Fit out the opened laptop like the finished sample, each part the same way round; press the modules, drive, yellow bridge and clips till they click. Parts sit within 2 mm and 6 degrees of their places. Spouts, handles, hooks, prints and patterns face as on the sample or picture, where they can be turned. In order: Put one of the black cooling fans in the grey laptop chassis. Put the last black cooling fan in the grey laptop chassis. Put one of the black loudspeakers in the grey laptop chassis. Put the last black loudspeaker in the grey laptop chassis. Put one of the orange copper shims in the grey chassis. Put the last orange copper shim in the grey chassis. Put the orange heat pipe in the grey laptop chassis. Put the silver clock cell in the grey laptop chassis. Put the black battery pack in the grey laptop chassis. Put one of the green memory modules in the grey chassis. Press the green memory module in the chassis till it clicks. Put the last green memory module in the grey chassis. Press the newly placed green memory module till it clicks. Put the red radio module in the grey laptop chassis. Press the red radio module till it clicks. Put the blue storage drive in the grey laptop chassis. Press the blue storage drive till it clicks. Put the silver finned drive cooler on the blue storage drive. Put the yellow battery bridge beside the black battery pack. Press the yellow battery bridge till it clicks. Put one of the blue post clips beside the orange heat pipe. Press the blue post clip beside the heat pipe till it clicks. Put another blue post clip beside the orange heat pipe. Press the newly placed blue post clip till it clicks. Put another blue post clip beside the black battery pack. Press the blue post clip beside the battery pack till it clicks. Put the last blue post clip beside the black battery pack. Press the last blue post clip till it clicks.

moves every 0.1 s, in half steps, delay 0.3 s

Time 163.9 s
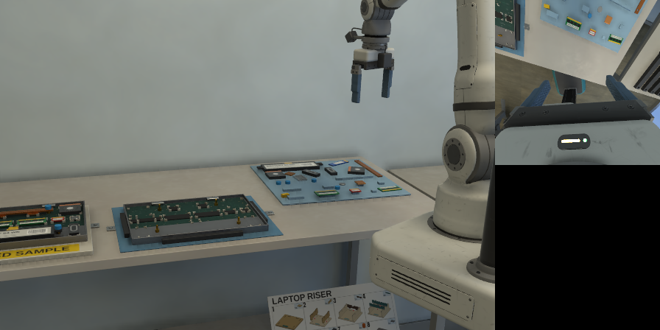C517 R581576638500600500577500564110e609483556

hold
B501500501
B502500504
B504500508
B507500514
B508500519
B509500522
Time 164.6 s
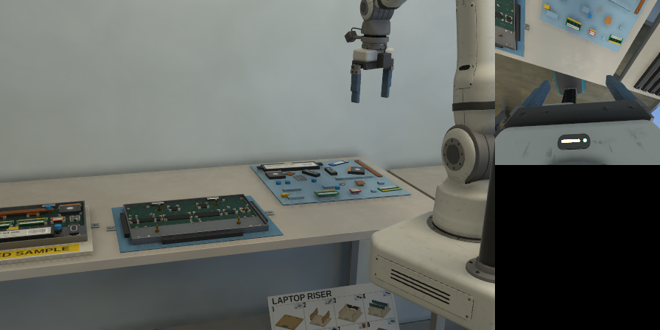C517 R581576639500600500577500564110e609483556

B510501524
B510501524
B508501522
B506501519
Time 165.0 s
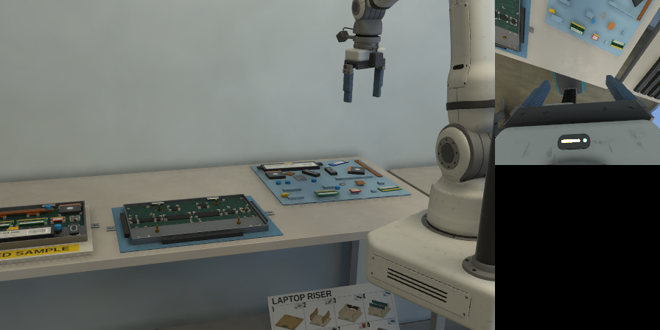C517 R575576640500600500575500567110e606483558

B504502515
B502502511
hold
hold
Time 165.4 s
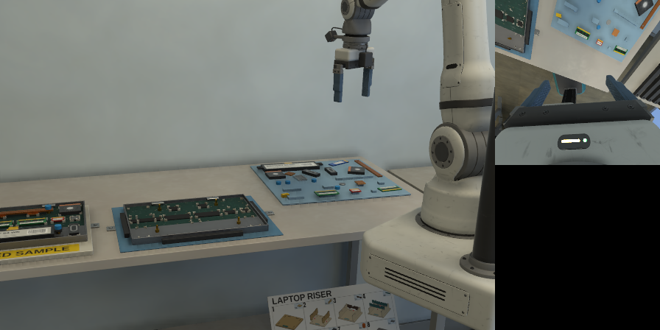C517 R569576640500600500572500570110e603483560

hold
hold
hold
B500500500
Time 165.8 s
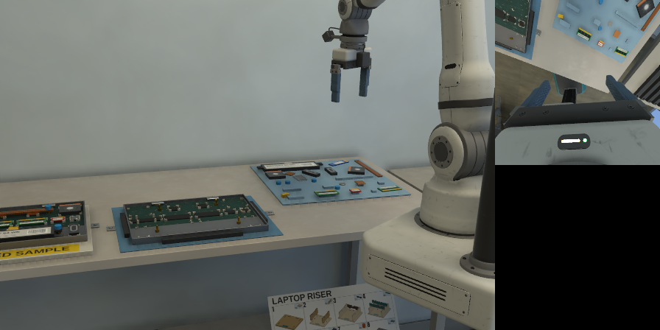C517 R568576640500600500571500570110e602483561

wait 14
R500494504500502500500
R501484510500504500500
R499464524500510500500
R498448538500516500500
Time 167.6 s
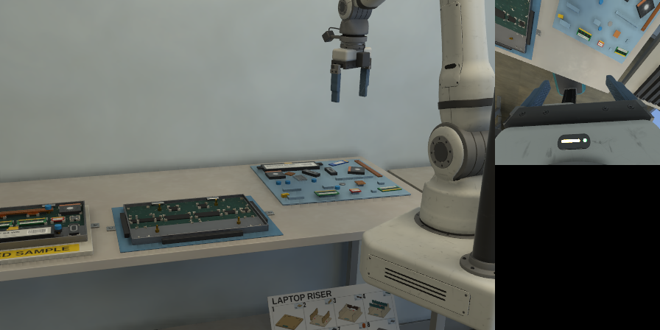C517 R567576640500600500571500570110e602483561

R497436556500524500500
R498430568500530500500
R498432576500532500500
R498438576500532500500
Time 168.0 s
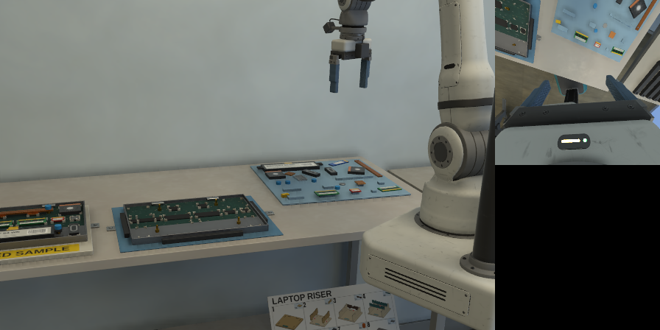C517 R567569645500600500576500565110e602483563

R498454576500532500500
R498472572500530500500
R498490562502526500500
R497498550502522500500
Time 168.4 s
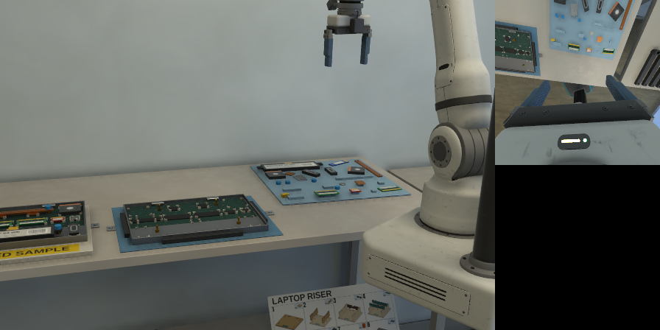C517 R567555660500600499589500546110e599486573

R500500530500514500500
R501500516500506500500
hold
hold
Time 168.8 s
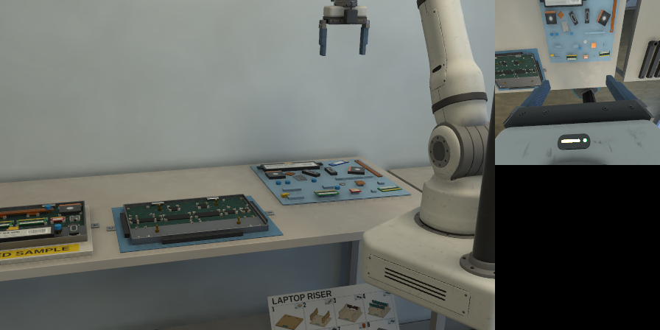C517 R566551674500600500596500528110e596491585

hold
hold
hold
R498500498
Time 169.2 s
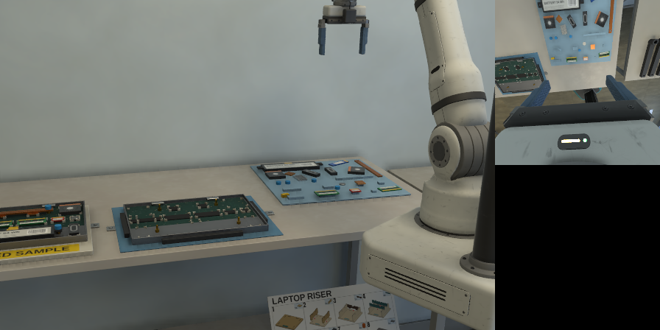C517 R566551676500600500597500525110e595492587

R496500498 B500500497
R494498496 B501500494
R494498496500498500500 B501500489
R494500496 B501500483
R496500494500498500500 B501500478
R494500492500498500500 B502499475
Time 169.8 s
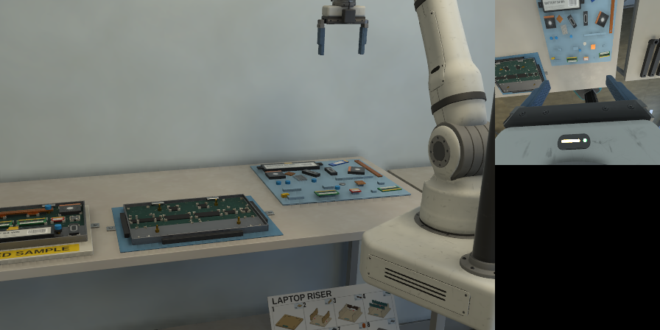C517 R566551676500600500597500525110e595492587

R483500491500496500500 B503499472
R477500489500494500500 B502499469
R475500485500494500500 B502498467
R473500484500494500500 B502498466
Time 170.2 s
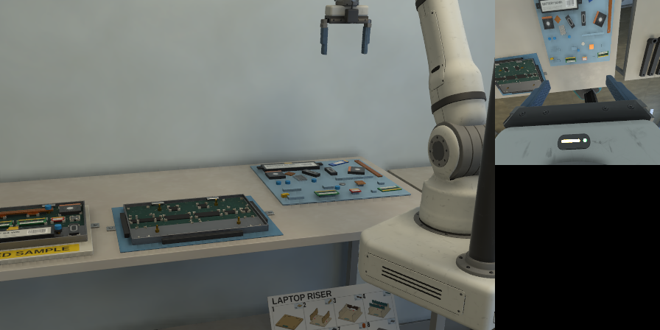C517 R568551676500600500597500524110e596492587

R467500484500492500500 B503497466
R463500484500492500500 B503497465
R463498482500492500500 B503496466
R461500482500492502500 B503496467
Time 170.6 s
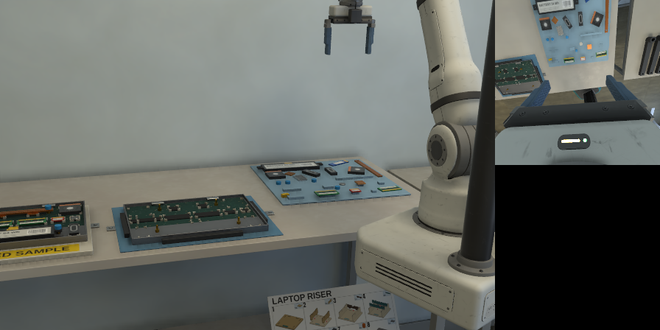C517 R571551677500600500598500522110e597491587

R461502484500490502500 B502495468
R461500484500490500500 B501495470
R463498484500492500500 B501494473
R465500486500494500500 B501494476
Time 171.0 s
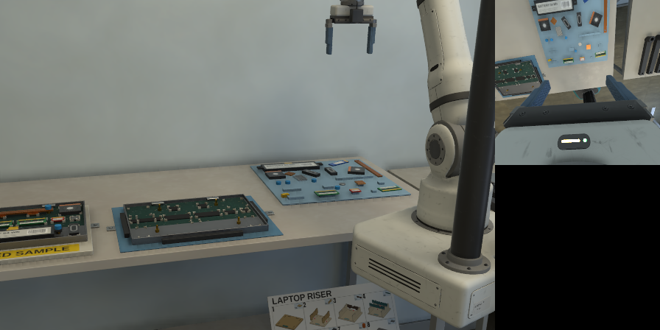C517 R571551678500600500598500521110e597491588

R469502488500494500500 B501493480
R471500488500494500500 B500493484
R475498489500494500500 B499492488
R477500491500494500500
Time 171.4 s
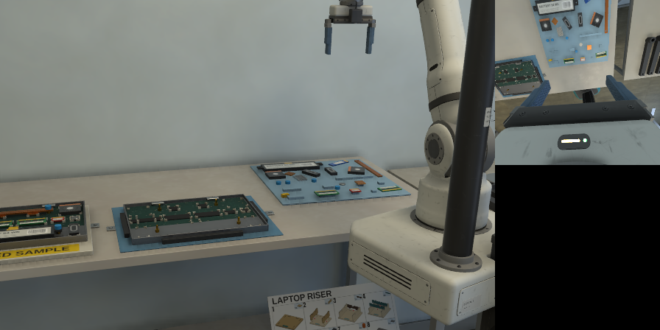C517 R571551678500600500598500522110e597490588

R481498491500496500500 B499492493
R485498491500496500500 B499491492
R487500491 B500491490
R489500487500496500500 B501491486
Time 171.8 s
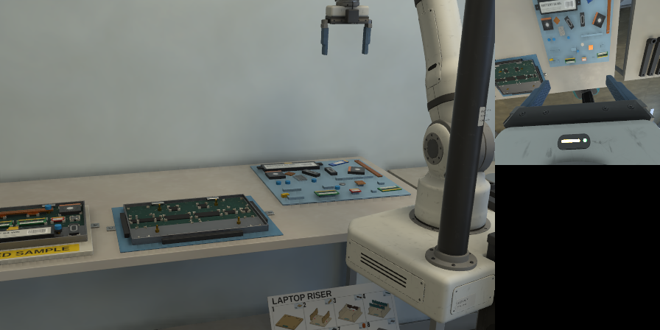C517 R568551677500600500597500524110e596490587

R489500487 B502490483
R485500487498496500500 B503490481
R481500481500494502500 B504490479
R477500479500494502500 B504490478
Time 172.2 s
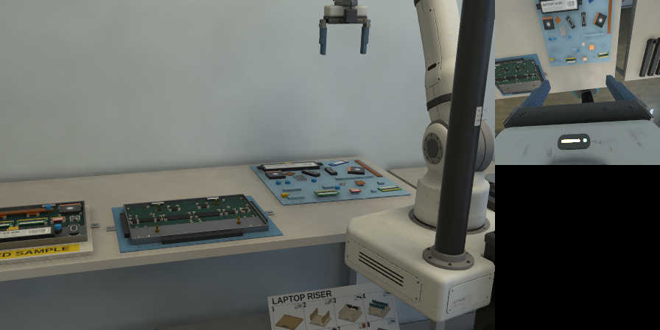C517 R567551676500600500597500524110e595490587

R475500475500494500500 B504489477
R471500476500492500500 B505488476
R468500474500492500500 B505488475
R466500474500492500500 B505488476
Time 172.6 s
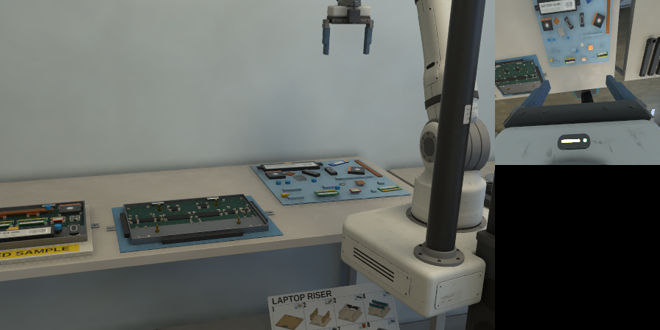C517 R570551677500600500597500523110e596489588

R462500472500490500500 B505487476
R462498472500490500500 B505486477
R465502476498492500500 B504486479
R467500476498492500500 B504486480
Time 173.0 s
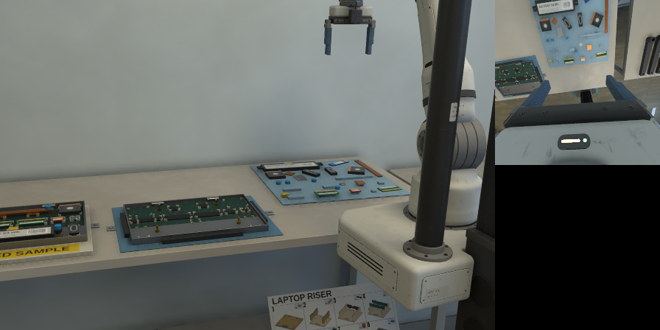C517 R571551678500600500598500522110e597487588

R469498476500492500500 B504485481
R473500482500492500500 B503485484
R473502484500492500500 B502484488
R475500485500494500500 B502484490
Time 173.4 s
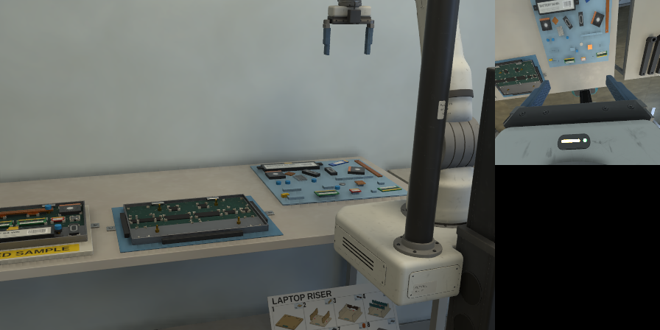C517 R570551677500600500598500522110e596486588

R481498491500496500500 B501484492
R488500495
R490498493500498500500
R492498494
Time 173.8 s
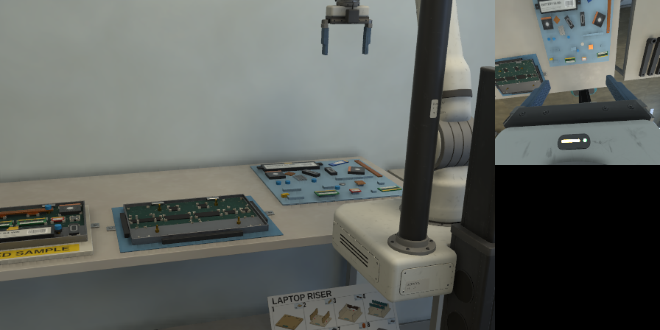C517 R569551677500600500597500524110e596486588

R494500500500498502500
R498502500
hold
hold
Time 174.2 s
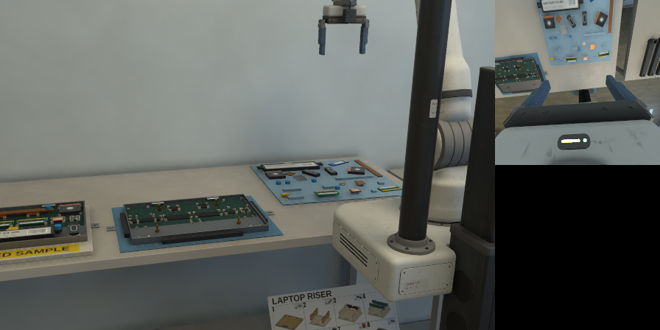C517 R566551676500600500597500525110e596486587

hold
R496504502500496500460 B500500500
R492508506500490500460
R479522515500478500460
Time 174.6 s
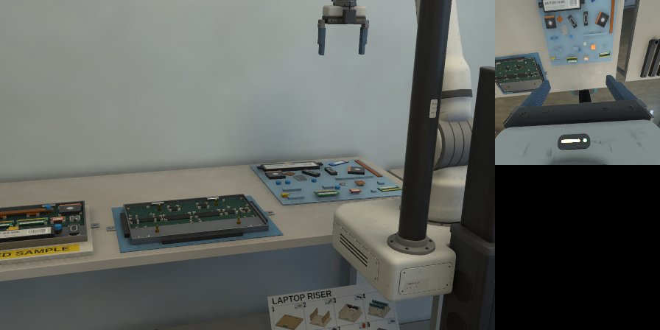C517 R566551676500600500597500526110e596486587

R463536526500464500460
R448550537500448500468
R438556544500436500500
R435560546502432500500
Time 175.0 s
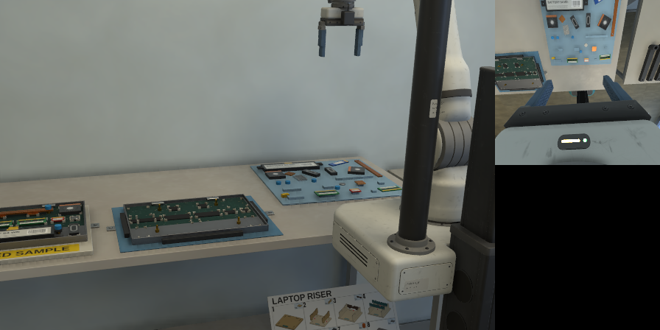C517 R565552677500600500595500531099e595486589

R435560548502432500500
R435558548500432500500
R435560548500430500500
R435560546502430502500
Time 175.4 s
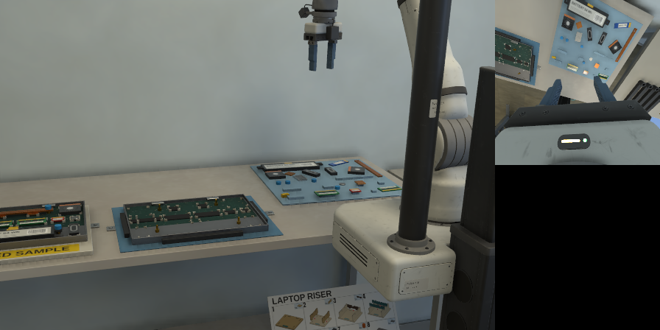C517 R552565686500600500571500570062e588492600

R435558546502432502500
R437558546502434500500
R440560544500438500500
R452560533500450500500
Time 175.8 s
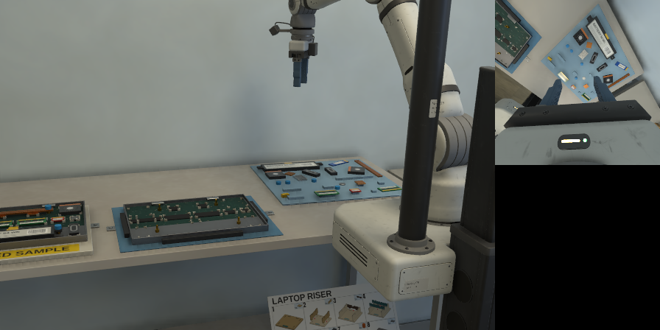C517 R538578696500600500528500596062e578502613

R467558522502466502500
R483558513502480502500
R492558504
R498560500
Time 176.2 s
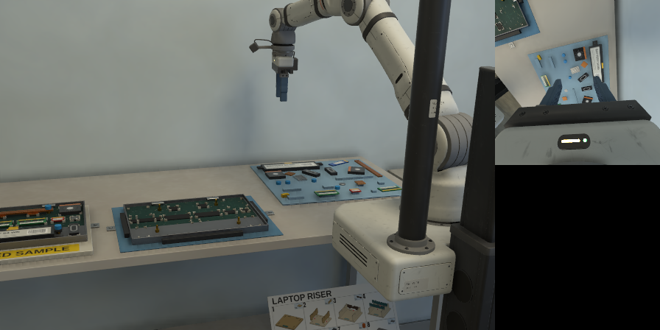C517 R525591704500600499484501599062e569515624

R500558500500500500500
R500558500
R500560500
R500558500
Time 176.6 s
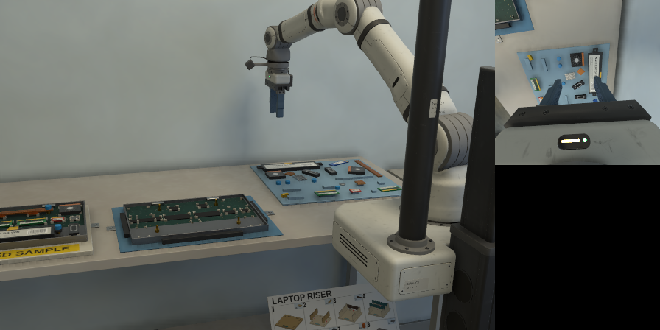C517 R523603706500600500475500597062e567520627

R502558500
R502558500
R500560500
R500560500
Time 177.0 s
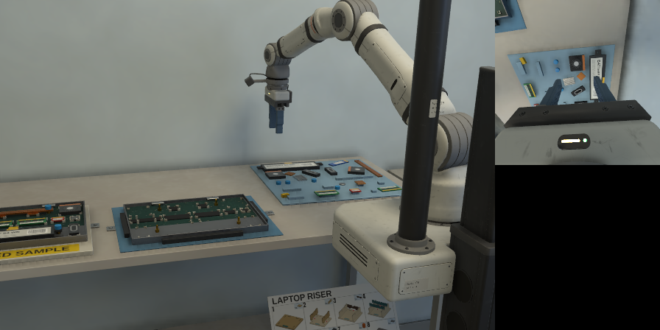C517 R523616706500600500475500597062e565524630

R500558500
R500558500
R500558500
R500552500
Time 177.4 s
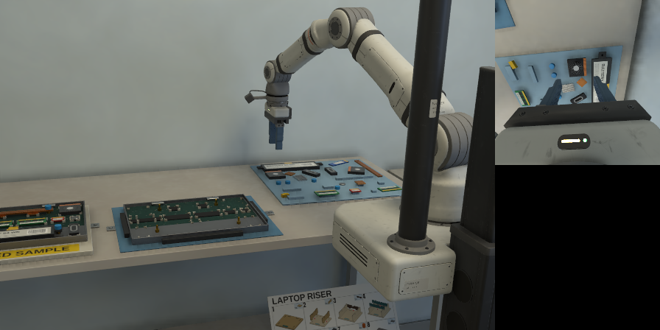C517 R523629706500600500475500597062e564529632

R500542500
R500528500
R500514498
R500504498
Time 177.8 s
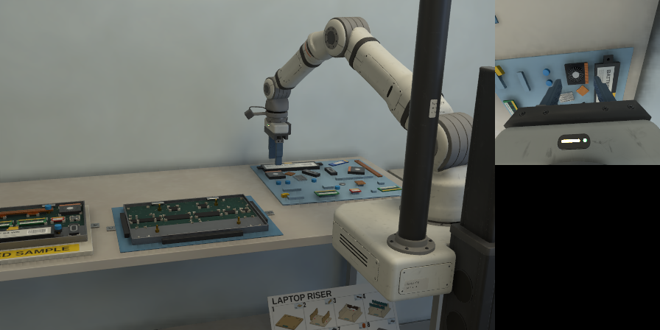C517 R523641706500600500475500597062e562535635

hold
hold
hold
hold
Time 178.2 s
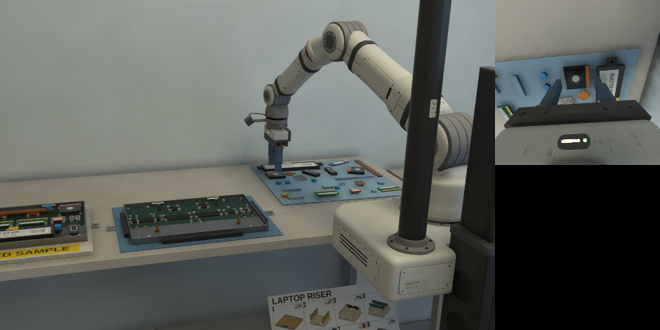C517 R523645706500600500475500597062e562537636

R500502500
R500506500
R502516500
R502524500
R502528500
R500528500
R500520500
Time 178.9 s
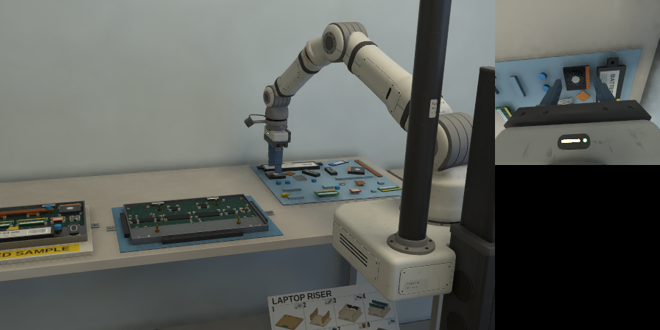C517 R523647706500600500475500597062e561538637

R500510500
hold
R500504500500500498485
hold
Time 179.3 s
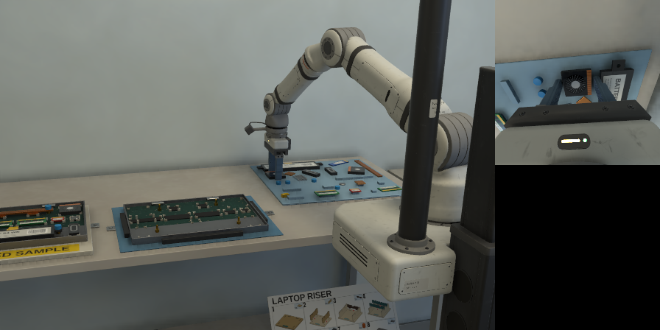C517 R523652706500600500475500597062e561541638

hold
hold
hold
R500504498500500500493
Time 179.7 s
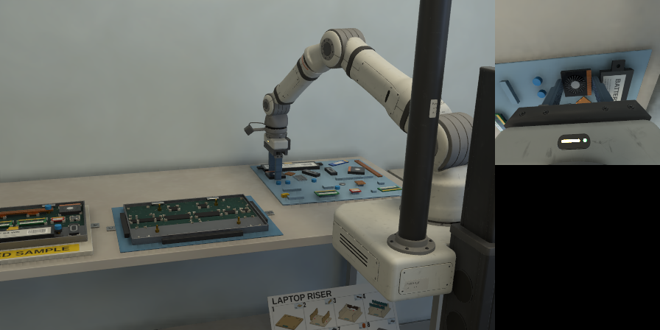C517 R523652706501600500475500597054e561542638

R500504498500500500504
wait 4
R500496498
R500486496
R497462490
R491440479
R479436455500498500500
R468446430
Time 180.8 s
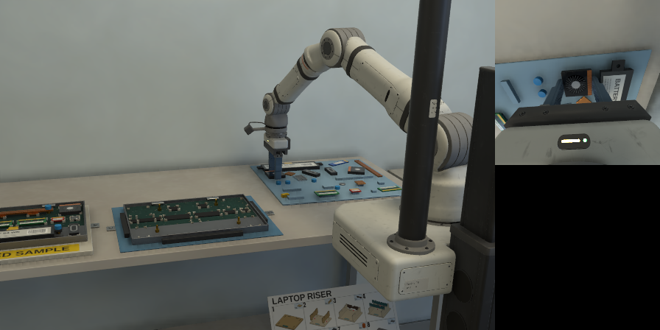C517 R523651706501600500475500597053e561541638

R459466410
R452484399
R450496395498498500500
R450498395
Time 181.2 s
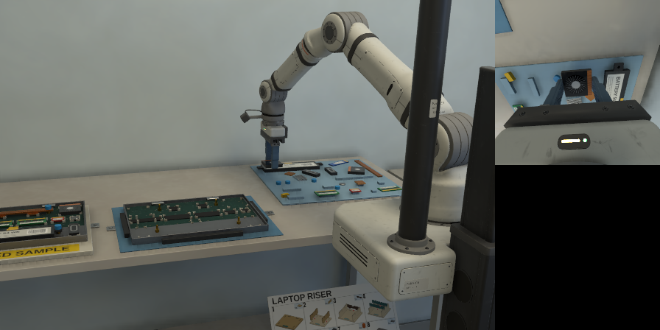C517 R519640697500600500474500597053e560529630

R450500395500498502500
R450500395
R450500395498498500500
R452502397498498500500
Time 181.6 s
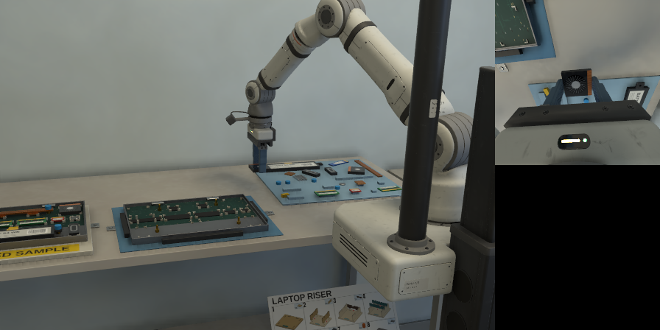C517 R509637675501600500474500596053e555520619

R456512406
R463524422
R473532448
R484534471
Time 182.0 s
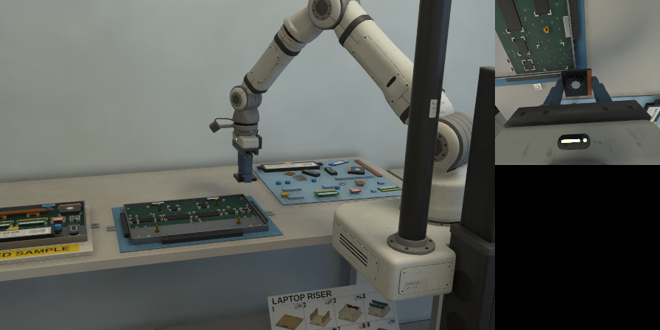C517 R498638653500600500472500596053e549515607

R495524488500498500500
R500514496
R500504500
hold
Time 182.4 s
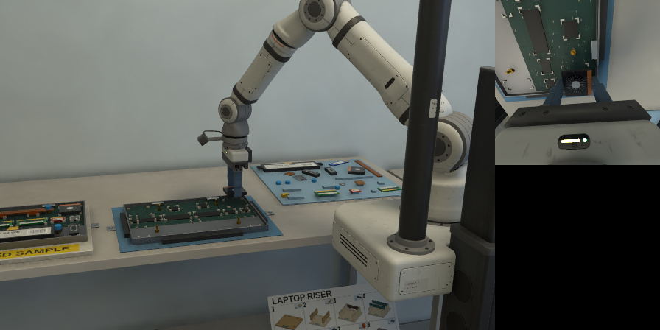C517 R492644641500600500472500596053e544517603

hold
hold
hold
R500502500
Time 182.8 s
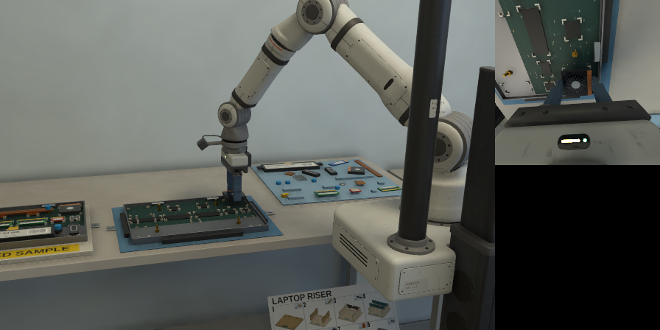C517 R492646640500600500471500596053e543518603

R502506500
R502512500
R502516500
R502514500
R502510500
R502506500
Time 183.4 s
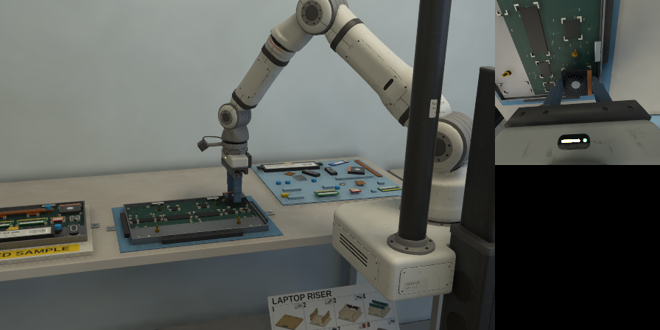C517 R492647640500600500471500596053e542518603

R500506500
R500506500
R500506500
R500504500
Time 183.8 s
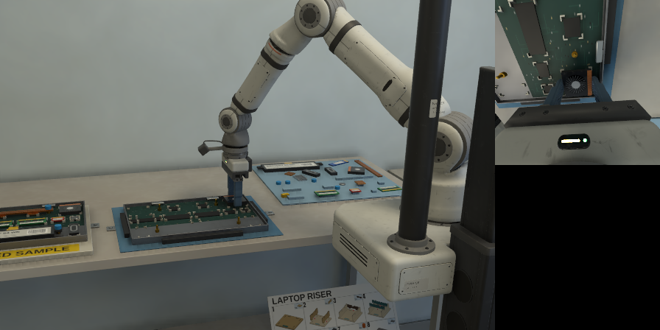C517 R493649640500600500471500596053e542520604

hold
hold
hold
hold
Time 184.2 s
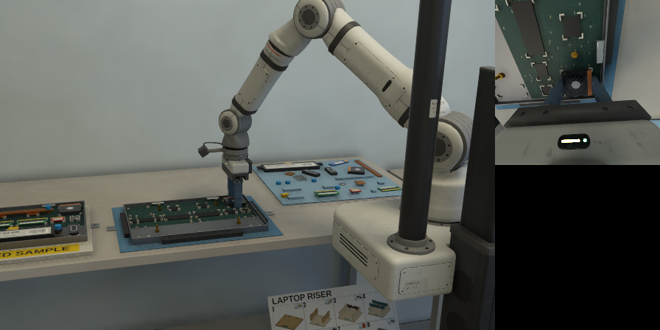C517 R493651640500600500471500596053e541520604

R500502500500500500510
R500502500500500500505
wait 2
R500498500
R500490500
R502476502
R506454504
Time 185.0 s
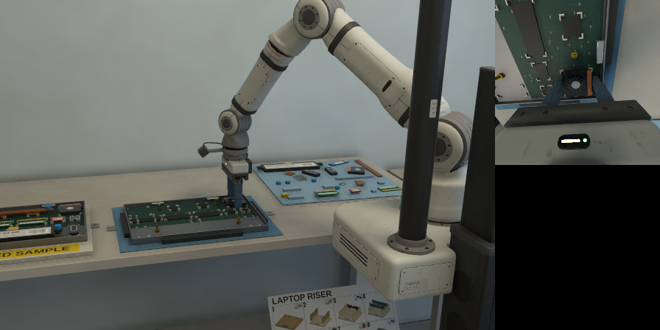C517 R493651640500600500471500596058e541520604

R519446515500494502504
R540452530500488500500
R563466550500480500500
R584484567500474500500
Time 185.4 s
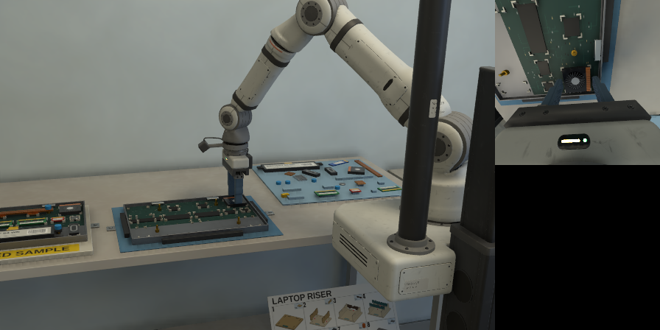C517 R493646641500600500471500596058e543517603

R599496578500470500500
R603500584500468498500
R603500584500466498500
R605500584500466500500
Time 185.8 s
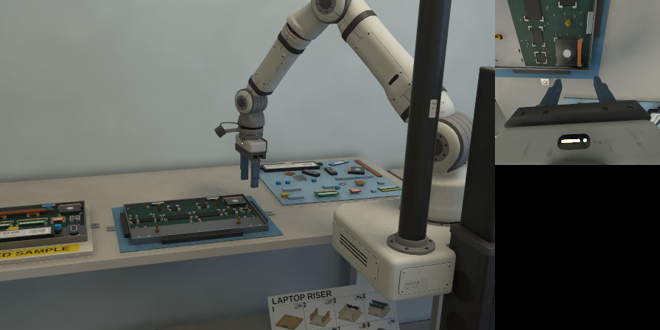C517 R505638651499600500459500591062e553512607

R605500584500466500500
R605498582502468500500
R603500582502468498500
R603498584502466498500
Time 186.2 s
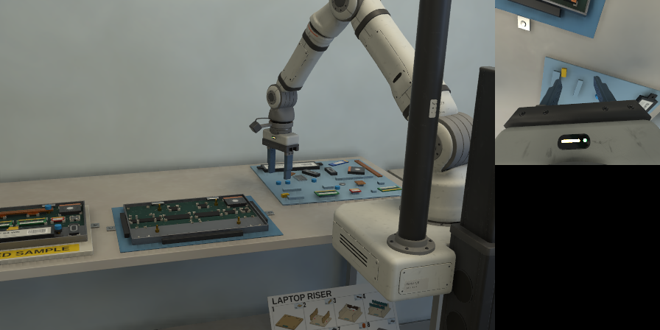C517 R527638668500600499438500578062e564511616

R603500584500466498500
R605500584500468500500
R605500582502468500500
R605500582502466500500
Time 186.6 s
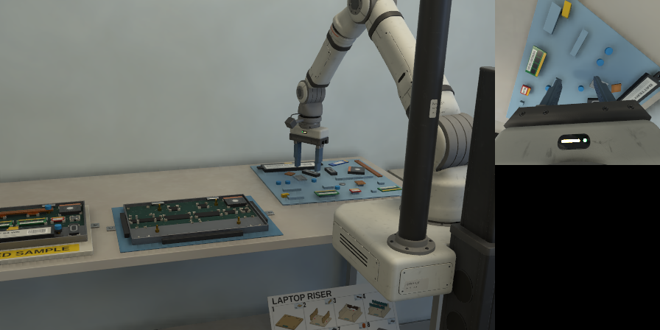C517 R549638686500600500421500561062e576514625

R601504580500468498500
R597514578500470498500
R580524565502474500500
R559528547502480500500
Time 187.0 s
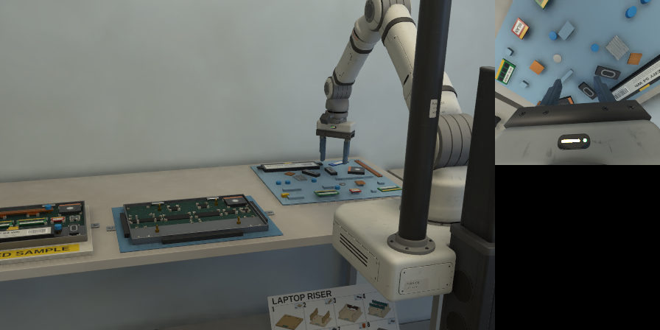C517 R572638704500600500408500540062e588519634

R534524528500488500500
R515516513
R504508504
hold
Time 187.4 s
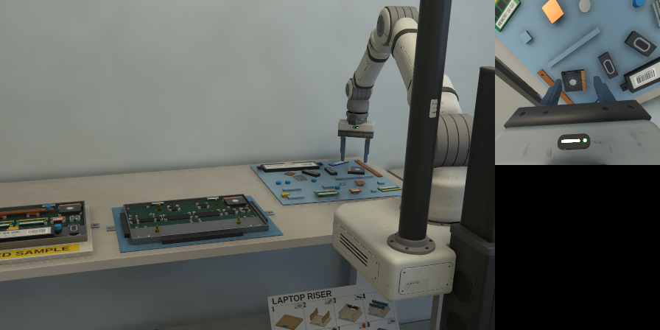C517 R589643718500600499402500522062e596529643

hold
hold
hold
hold
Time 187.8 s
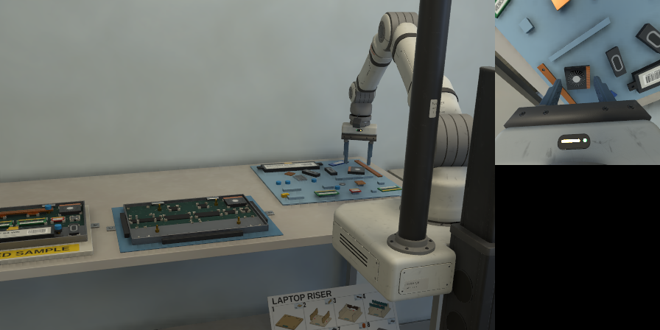C517 R591645720500600499402500520062e598532644

R500502500
R500506500
R500516500502500500500
R500524498502502500500
R500528498
R500526500
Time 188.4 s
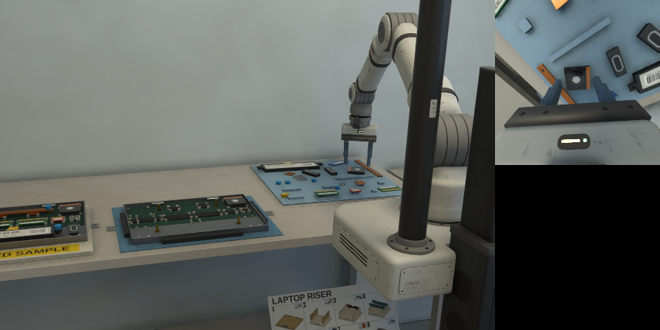C517 R591646720500600499402500520062e597532645

R500520500
R500510500
hold
R500502500500500500485
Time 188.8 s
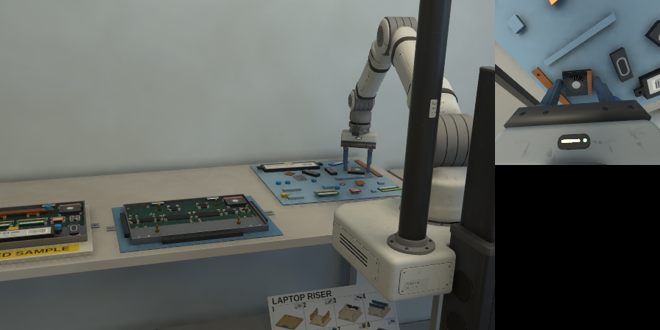C517 R591651720500600500402500521062e597535646

hold
hold
R500502500
hold
